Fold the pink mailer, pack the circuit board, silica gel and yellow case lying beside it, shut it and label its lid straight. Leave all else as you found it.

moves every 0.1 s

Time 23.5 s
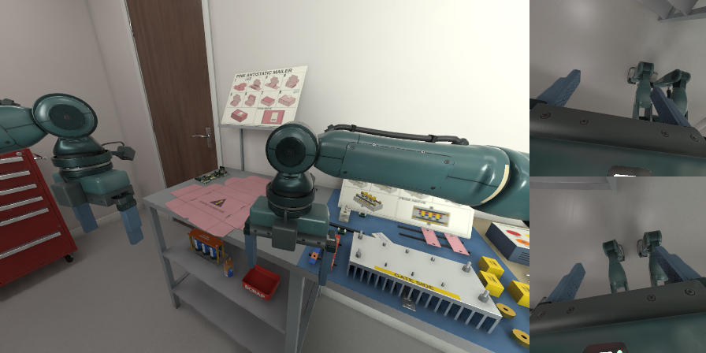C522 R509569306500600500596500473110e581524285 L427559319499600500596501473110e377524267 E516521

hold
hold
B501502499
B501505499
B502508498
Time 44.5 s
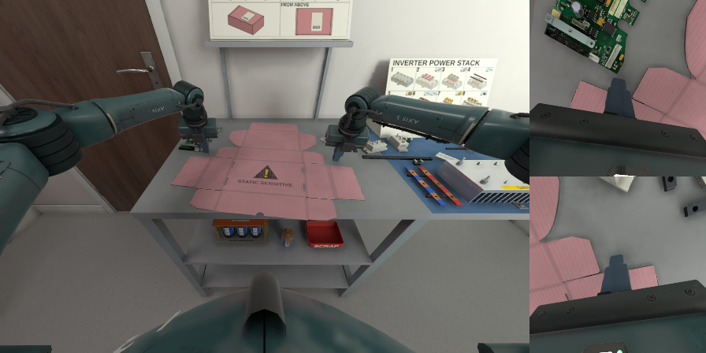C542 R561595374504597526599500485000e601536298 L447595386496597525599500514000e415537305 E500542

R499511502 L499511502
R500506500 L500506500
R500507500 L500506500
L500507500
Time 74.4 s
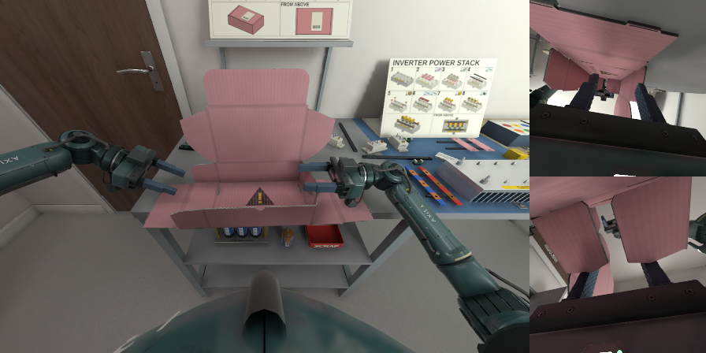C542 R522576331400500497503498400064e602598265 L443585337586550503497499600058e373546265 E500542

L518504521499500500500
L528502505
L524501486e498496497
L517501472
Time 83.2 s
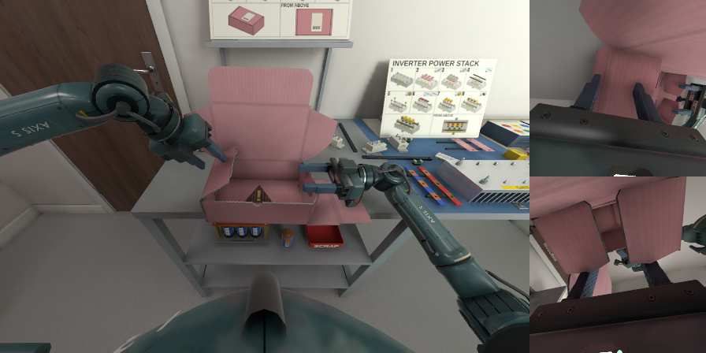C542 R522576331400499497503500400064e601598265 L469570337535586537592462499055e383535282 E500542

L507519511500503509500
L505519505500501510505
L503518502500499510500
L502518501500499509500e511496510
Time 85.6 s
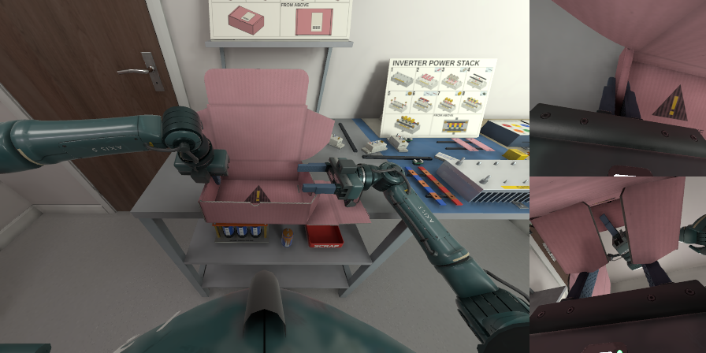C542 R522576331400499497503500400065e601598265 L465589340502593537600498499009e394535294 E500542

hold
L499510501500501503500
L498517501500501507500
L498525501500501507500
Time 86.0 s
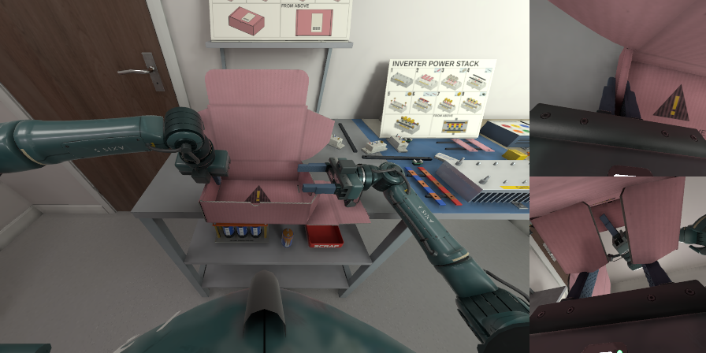C542 R522576331400499497503500400065e601598265 L465589340501592538600500497009e395536294 E500542

R500513501 L498534501499500506509
R500508501 L498539500498500505500
R500503501 L499530502
R500496501 L499527501
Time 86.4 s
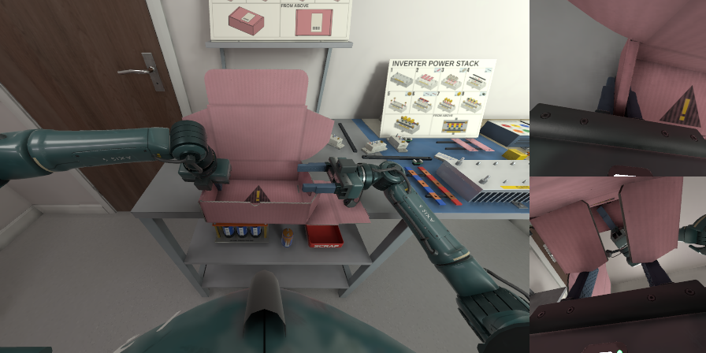C542 R522576331400500497503499400065e601598266 L465595340500593537600501497011e395538295 E500542

R500492502
R500493502
L499522503501500504490
L499515503
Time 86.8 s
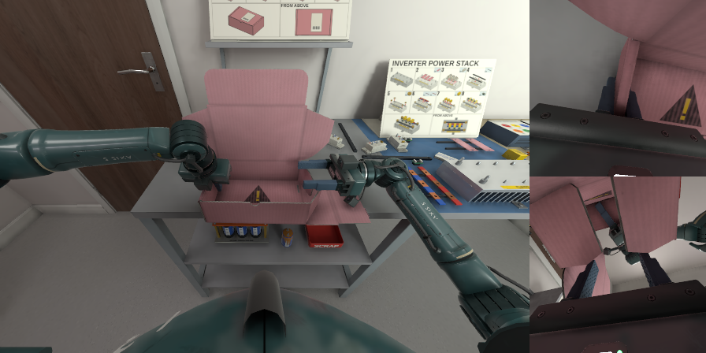C542 R522573330400500497503498400065e602597266 L465595340500593536600501497011e395538295 E500542

L499507503
L499505503
hold
hold
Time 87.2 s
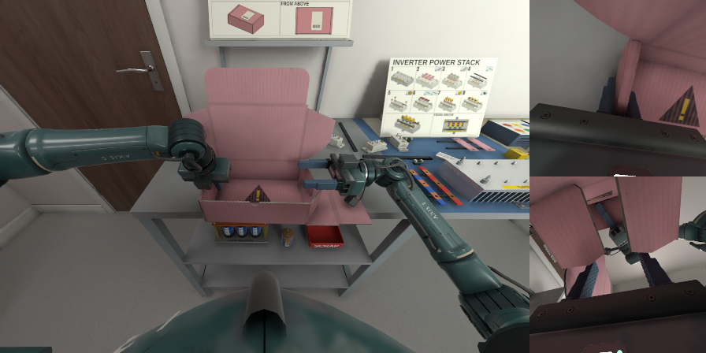C542 R522573330400500497503497400065e602597266 L465595340501593536600500497009e395538294 E500542

hold
L498509501502500505510
L498513501
L498518500
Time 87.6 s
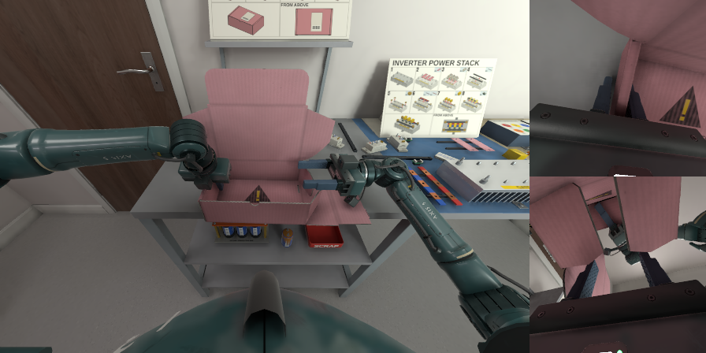C542 R522573330400500497503498400065e602597266 L465595340500593537600501497019e395538294 E500542

R500502502 L499521500501500504500
L499521500
L500521500502500503491
hold
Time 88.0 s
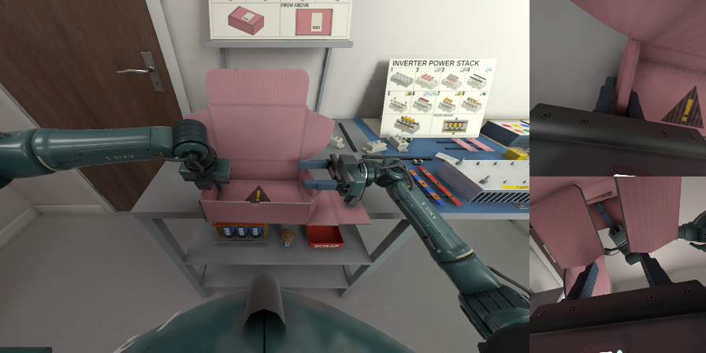C542 R522573331400500497503497400065e602597266 L465595340498593536600503497015e396538295 E500542

hold
hold
hold
L499524501e505505504
L499526501
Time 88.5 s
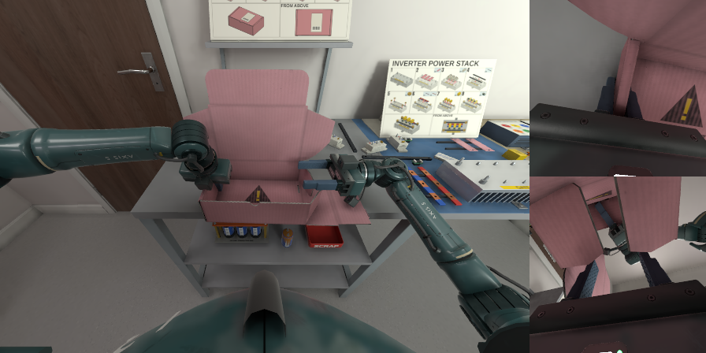C542 R522573331400500497503498400065e602597266 L465596340500593536600502496012e396538295 E500542

L499527501
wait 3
R500501502
hold
hold
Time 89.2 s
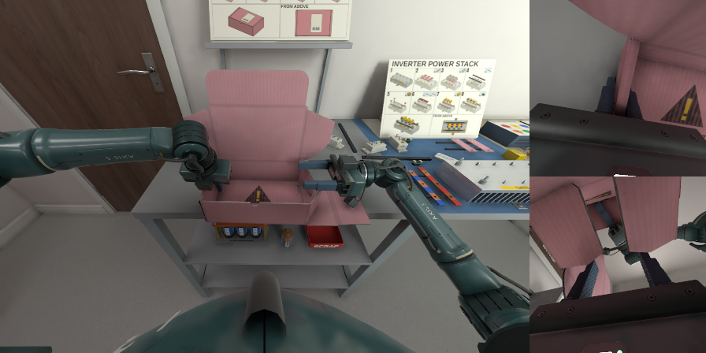C542 R522574331400500497503498400065e602597266 L465596340500594535600502496012e396538295 E500542

L499525501503498503494
L499515501503498503494
L499506501503499503494
L498504501
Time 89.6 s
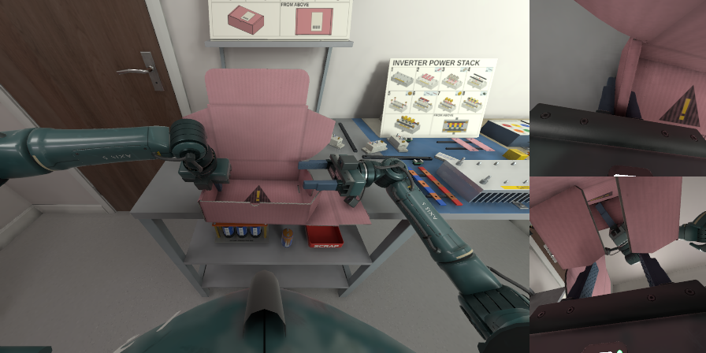C542 R522574330400500497503497400065e602597265 L465595339501594535600500498010e395538294 E500542

hold
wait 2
L498505501
hold
hold
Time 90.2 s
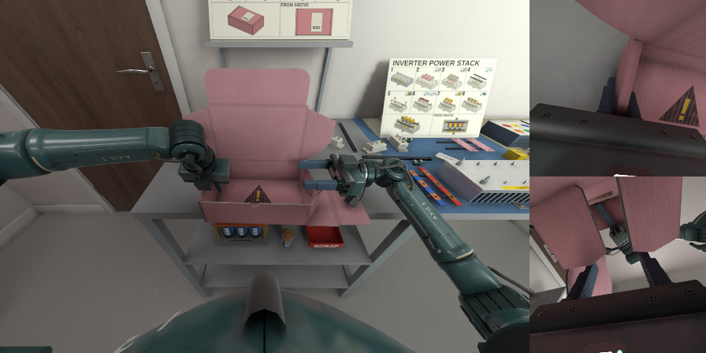C542 R522574330400500497503497400065e602597266 L465595339501593536600500498009e395538294 E500542

L498502505507501506510
L498500508511502505500
L498507505
L498515503504500503500
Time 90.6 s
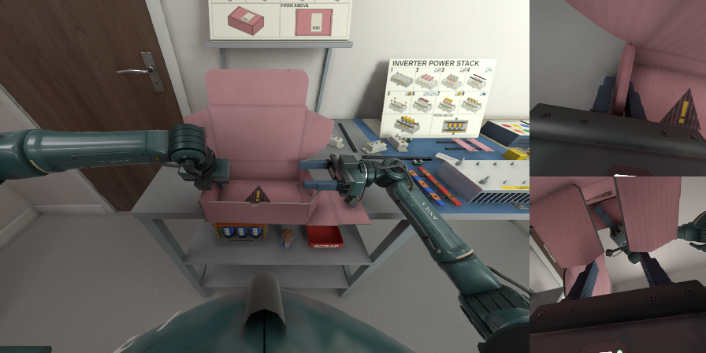C542 R522574330400500497503497400065e602597266 L465594342499590544600503496020e395537294 E500542

L498520501
L499523501502500502490
L499524501
hold
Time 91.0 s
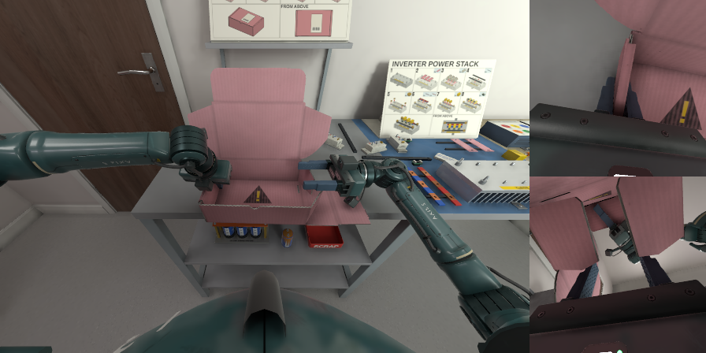C542 R522574331400500497503498400065e602597266 L465594342500590544600502495012e395538295 E500542

hold
L497523501
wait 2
L497523501502499503494
L497523501502499503494
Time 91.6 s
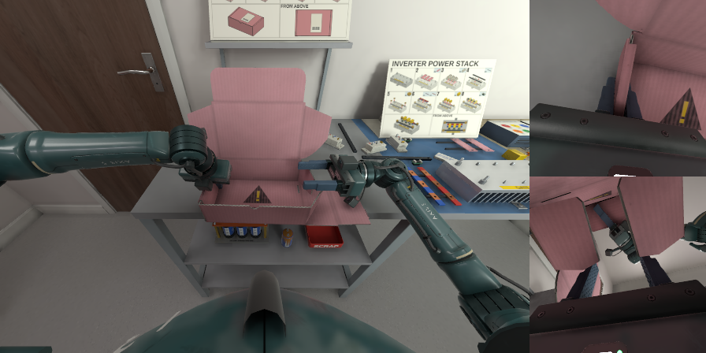C542 R522574330400500497503498400065e602597266 L465594342500590544600502496010e395538294 E500542

L497523501502499503494
L497523501502499503495
L497524501502500504495
L497525501502500505495
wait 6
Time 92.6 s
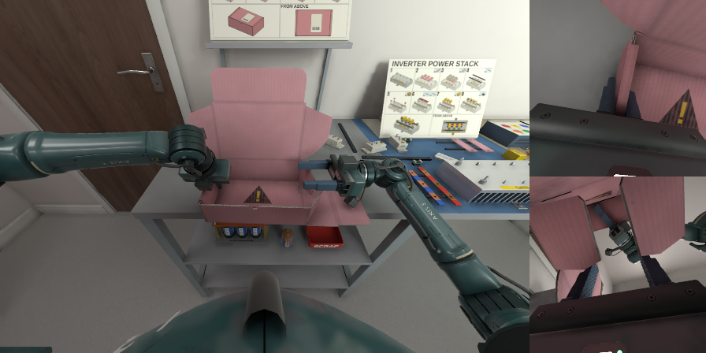C542 R522574331400500497503498400065e602597266 L465594342501590544600500497009e394538294 E500542

L497526501502500504508
L497526501502500503500
L497527501
L497528501
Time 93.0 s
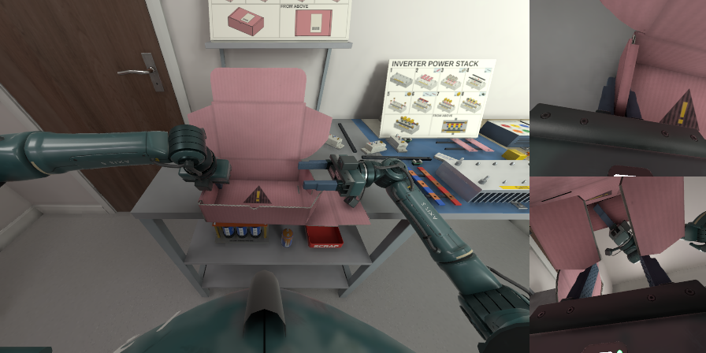C542 R522574331400500497503498400065e602597266 L465594342501590543600501497010e394538294 E500542

hold
hold
hold
hold
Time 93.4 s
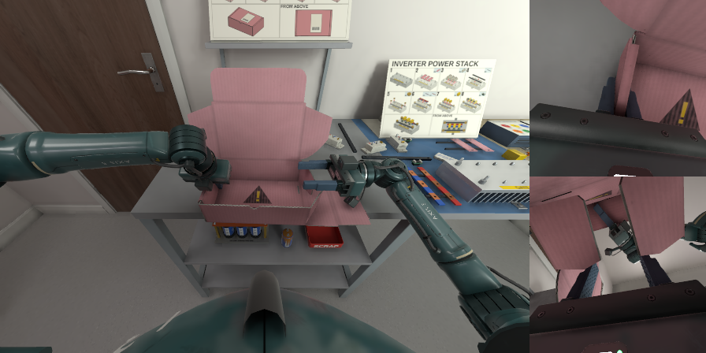C542 R522574331400500497503498400065e602597266 L465595342501590543600501497010e394538294 E500542

hold
hold
hold
hold
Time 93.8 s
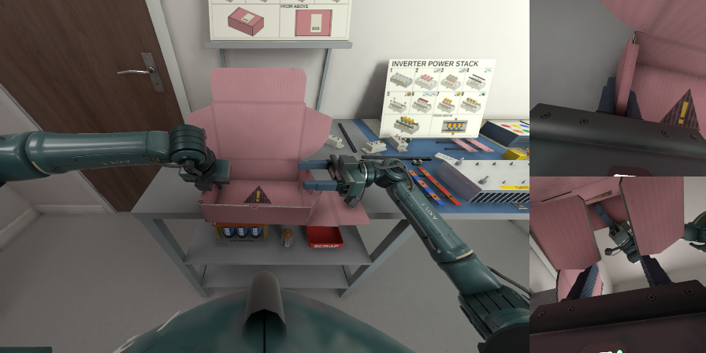C542 R522574331400500497503498400065e602597266 L465595342501590543600501497010e394538294 E500542

hold
hold
hold
hold
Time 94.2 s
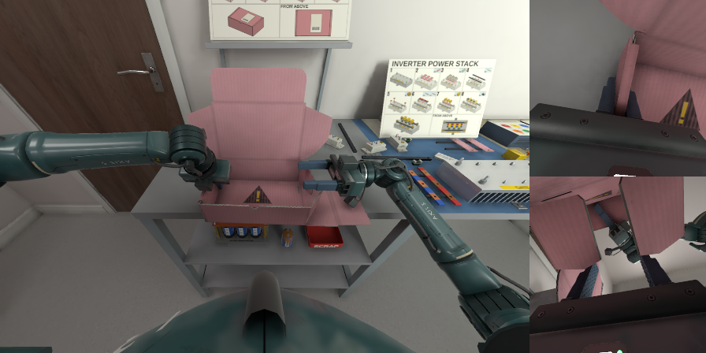C542 R522574331400500497503498400065e602597266 L465595342501590543600501497010e394538294 E500542

hold
hold
hold
hold
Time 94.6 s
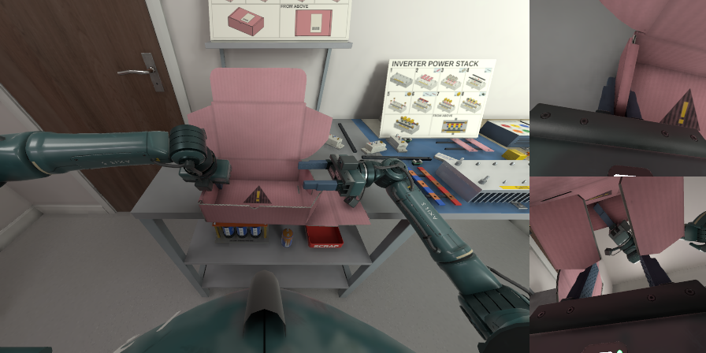C542 R522574331400500497503498400065e602597266 L465595342501590543600501497010e394538294 E500542

hold
hold
hold
L497518502
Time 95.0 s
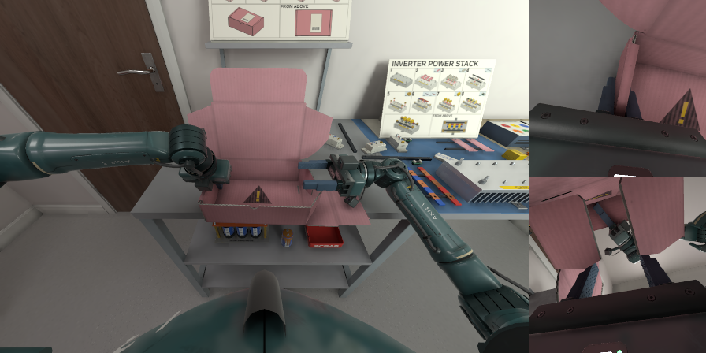C542 R522574331400500497503498400065e602597266 L465595342501591542600501497010e394538294 E500542

L497510501503500503490
L497508499499500504500
L497507497495500504500
L497507497495500505500
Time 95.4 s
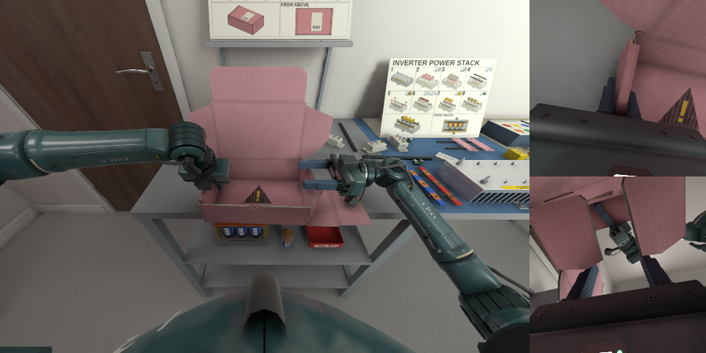C542 R522573330400500497503497400065e602597266 L465595341501592539600500497010e394538294 E500542

hold
hold
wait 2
L496507490498498505500
L496507483498497505500
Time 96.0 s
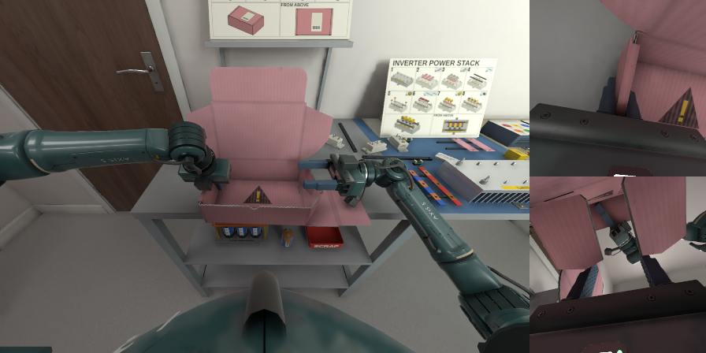C542 R522574330400500497503497400065e602597265 L465595339501592539600500498009e394538293 E500542

L496507486498498505500
hold
hold
hold
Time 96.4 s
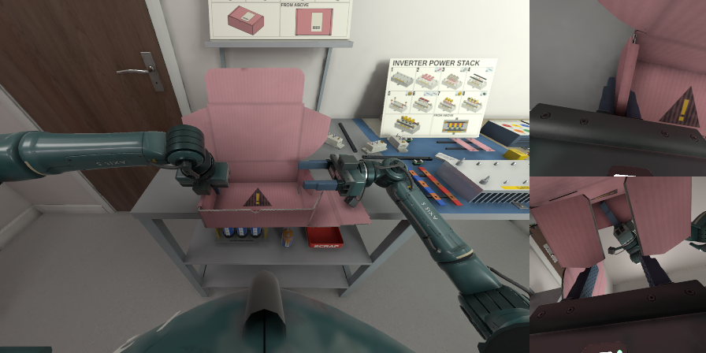C542 R522574330400500497503497400065e602597266 L465595336499592538600500501009e394538293 E500542

R522501497500500500481
R543503495500500498477
R548513496502501486500e526483488
R538523499504501476500e526477494
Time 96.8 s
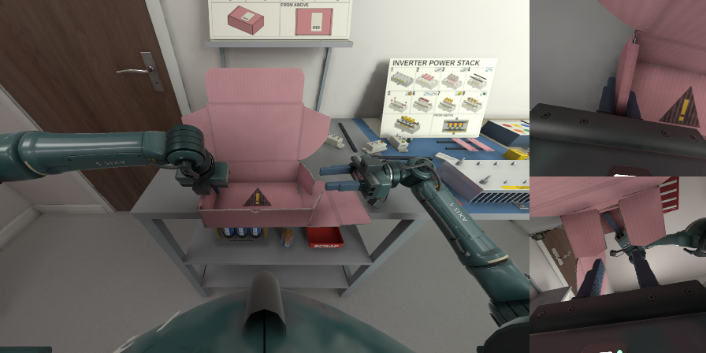C542 R538577329401514498502499400042e609593261 L465595336499592538600500501009e394538293 E500542

R517529500503501482500
R494529500501500493494
R478520500
R472507501500500500496
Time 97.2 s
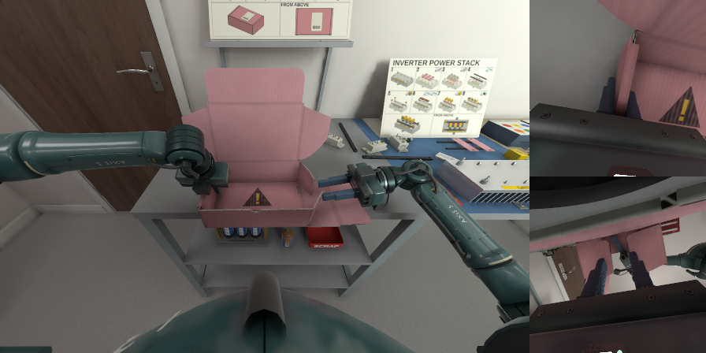C542 R535587329403524498502501400032e611592260 L465595336499592538600500501009e394538293 E500542

R469501500
R470500500500500500504
R473500500
R476500500500500500516
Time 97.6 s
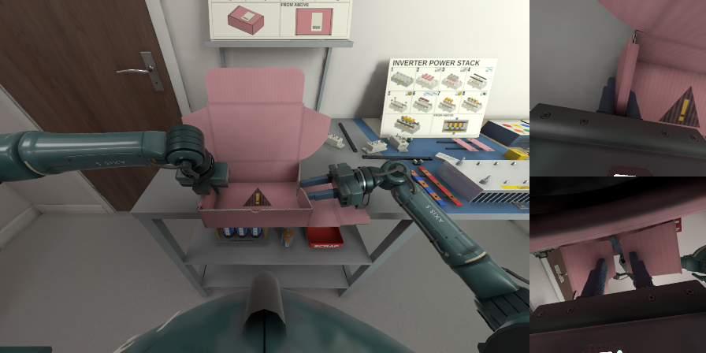C542 R522587329403524498502501400040e606594264 L465595336499592538600500501009e394538293 E500542

R479500500
R482500500500500500521
R486501500
R489501500500500500525
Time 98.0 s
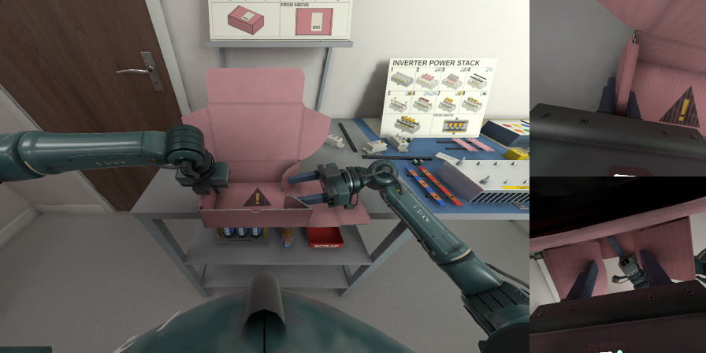C542 R516587329403525498502501400070e603596266 L465595336499592538600500501009e394538293 E500542

R490500500
R490500500500500500524
R492500501
R493501501500500500519
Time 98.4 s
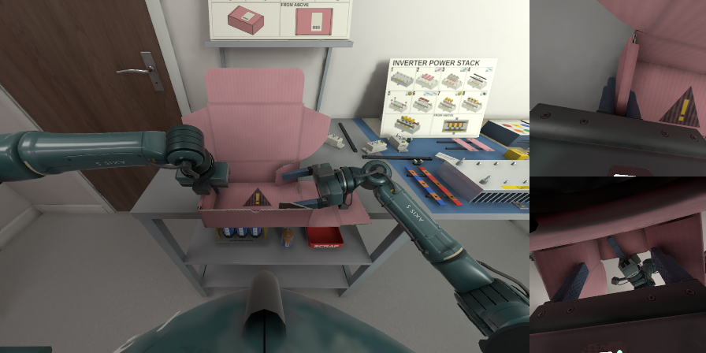C542 R512587329403525499502501400102e601596268 L465595336499592538600500501009e394538293 E500542

R495501500
R496501500
R497500500
hold
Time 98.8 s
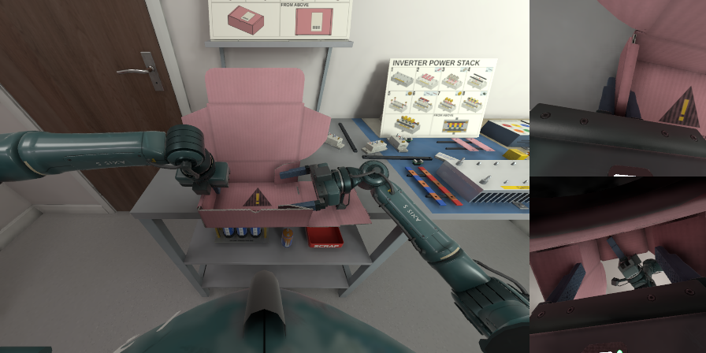C542 R511587328403525498502501400110e601596268 L465595336499592538600500501009e394538293 E500542

hold
hold
Re506494502
Re518482505
Re524472508
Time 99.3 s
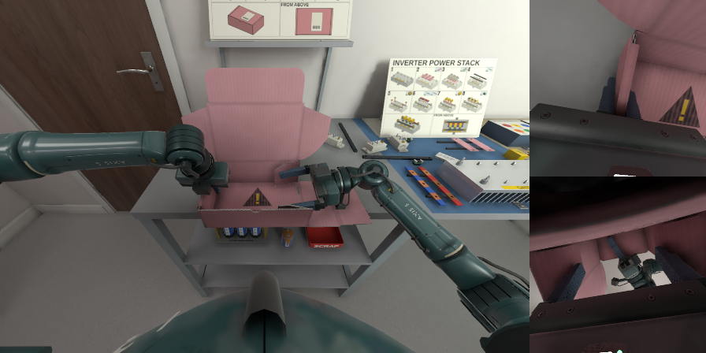C542 R510586328403525498502501400110e604593269 L465595336499592538600500501009e394538293 E500542

Re523469509
Re520468509
Re517469509
R501500501e514470509
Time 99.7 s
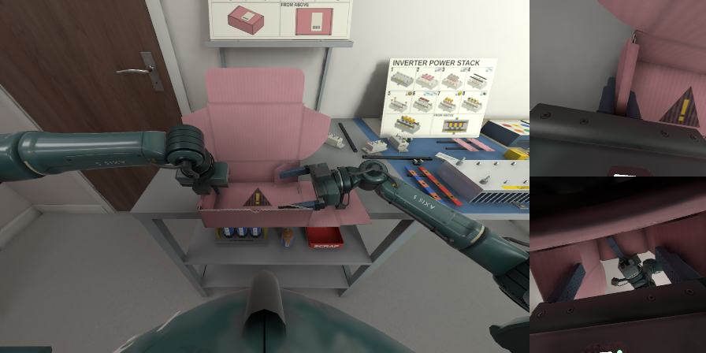C542 R510587328403524498502501400110e613580273 L465595336499592538600500501009e394538293 E500542

Re511471509
Re509472509
Re507473508
Re505474508
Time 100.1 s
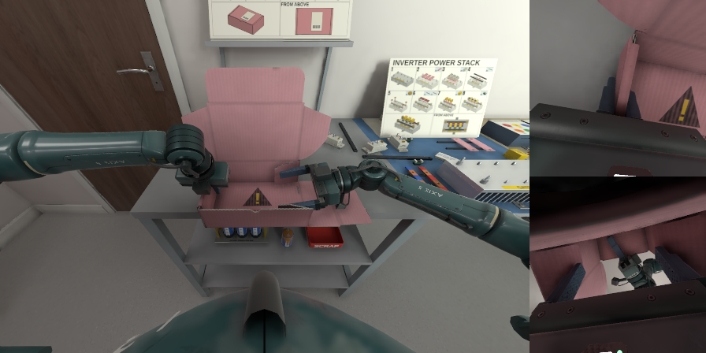C542 R511587328403524498502500400110e617568277 L465595336499592538600500501009e394538293 E500542

Re504475508
Re502475509
Re501476508
Re500478507
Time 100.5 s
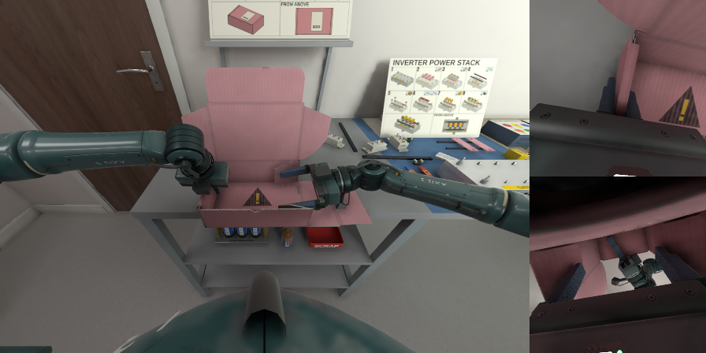C542 R511586328403524498502500400110e618557280 L465594336499592538600500501009e394538293 E500542

Re498478508
Re497475509
Re497475508
Re495479508
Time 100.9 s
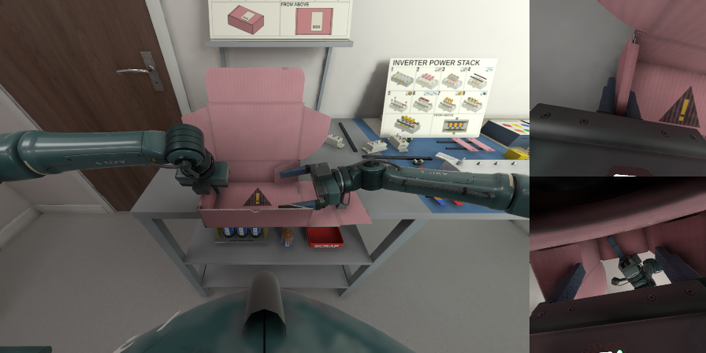C542 R511586328403524499502500400110e617547283 L465594336499592538600500501009e394538293 E500542

Re495478509
R499500500e493476509 Le506501504
Re492477508
Re492478507
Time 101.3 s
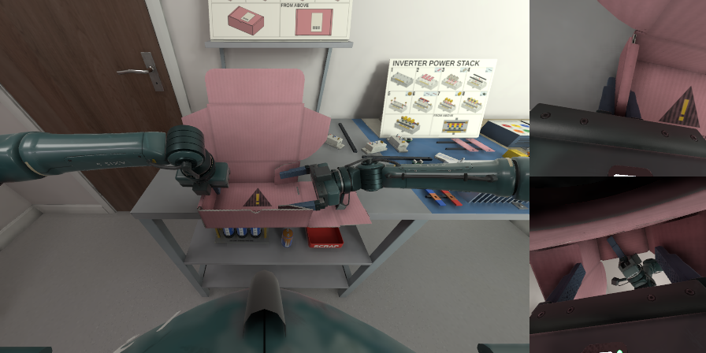C542 R511587328403524499501500400110e614538286 L465595336499592538600500501009e394538293 E500542

hold
hold
hold
R504501500500500500490
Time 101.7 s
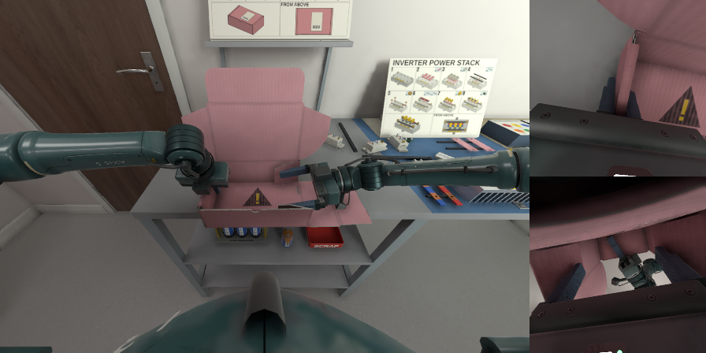C542 R511586328403524499501500400110e613535287 L465595336499592538600500501009e394538293 E500542

R510501500500500500490
R517501501500500500472e509502490
R523500501500500500490e513506486 Le506497504
R531499501500500500490e518509479
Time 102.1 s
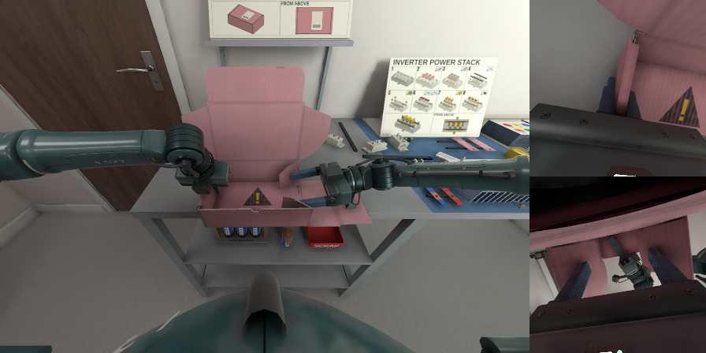C542 R519586328403524499501500400089e617536283 L465595336499592538600500501009e394538293 E500542

R537499501500500500460e519507476
R543499501e518509475
R546497499500501498460e519504470
R546498489498508492464e525501453
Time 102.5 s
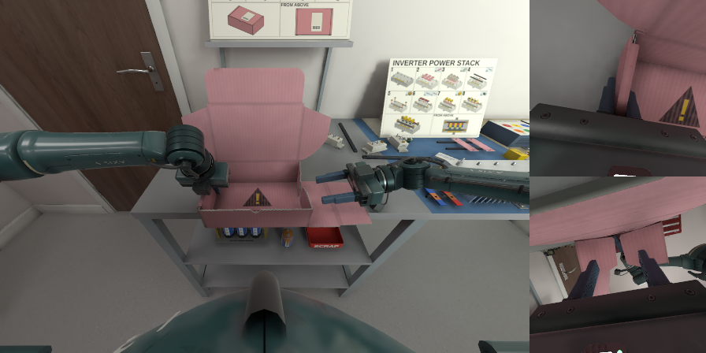C542 R535586329403525500500501400062e625539272 L465595336499592538600500501009e394537293 E500542

R542497479495516485460e528500434
R539499475495522483467e524507425
R539503475496523484466
R541512474496519485500
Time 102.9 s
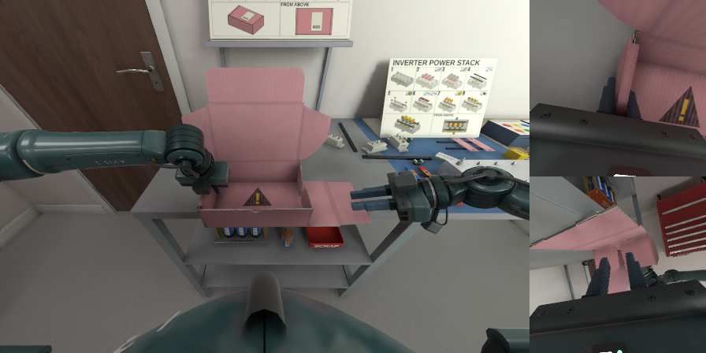C542 R555586317417549526469498405022e635542242 L465594336499592538600500501009e394537293 E500542

R543521473496516487474
R538531476496515488500
R530538482496514489500
R513538495497509492500
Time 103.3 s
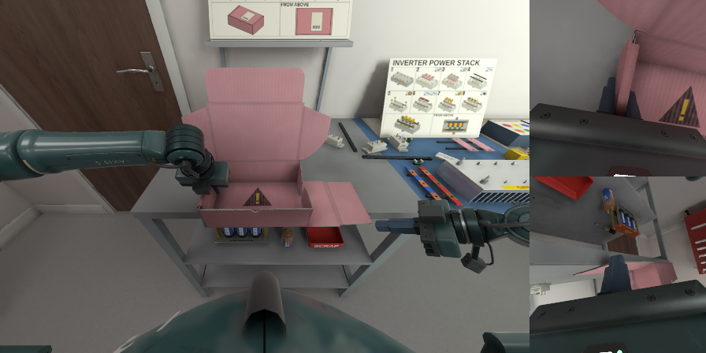C542 R569599309433563540449501414000e634548220 L465594336499592538600500501009e394537293 E500542

R498533506
R489521513
R486506513
R491487509502498498500
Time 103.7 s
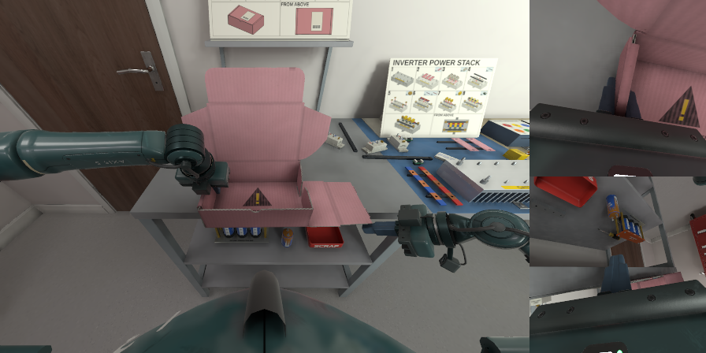C542 R564605313435565540449501414000e635546229 L465594336499592538600500501009e394537293 E500542

R496470505505495496500
R496457504512488489500
R492450505518480483500
R485451506521476479500
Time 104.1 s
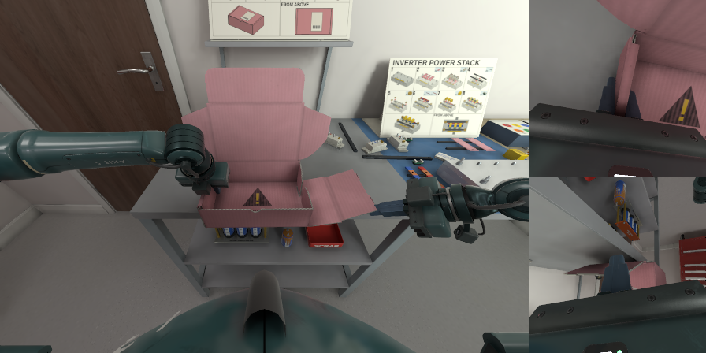C542 R562587315439568540471527408000e635545229 L465594336499592538600500501009e394537293 E500542

R479456507522474479510
R475463511522473478507
R473469516521472478515
R472476518521470478500
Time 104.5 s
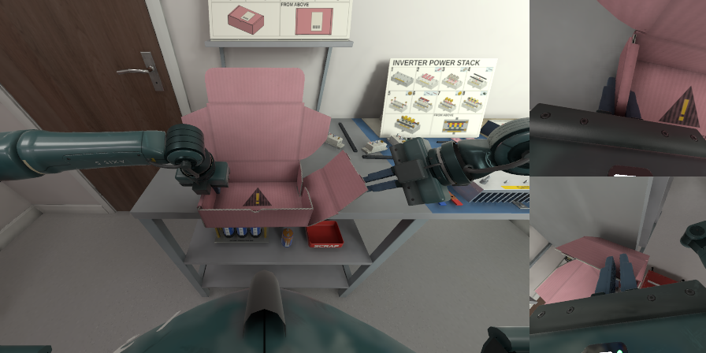C542 R551572320446575539522557421013e635540243 L465594336499592538600500501009e394537293 E500542

R471482517520470478518
R470486518519470477500
R469489519519469477514
R470495521517469479500e477478544
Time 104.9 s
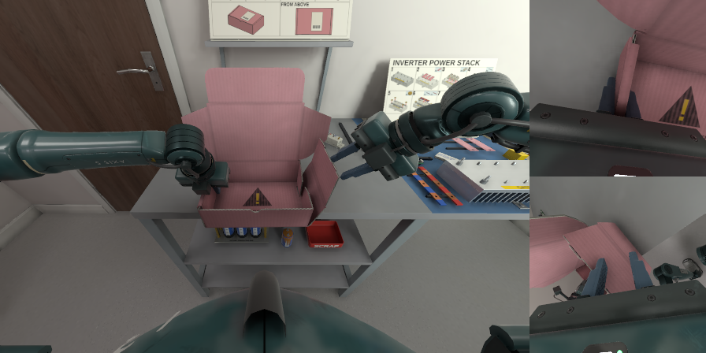C542 R539566327454580538570559460037e628531264 L465594336499592538600500501009e394537293 E500542

R470500522516470480505e473479542
R464504522514473482500
R460507519511477485500
R473506512506487491500
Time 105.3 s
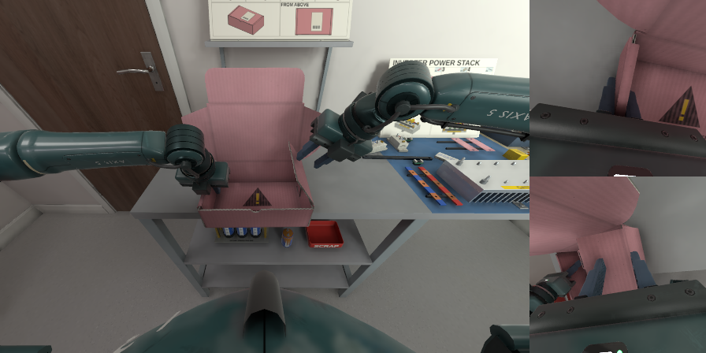C542 R524568335460584537590543501040e616523282 L465595336499592538600500501009e394537293 E500542

R490502505502496497500
hold
hold
hold
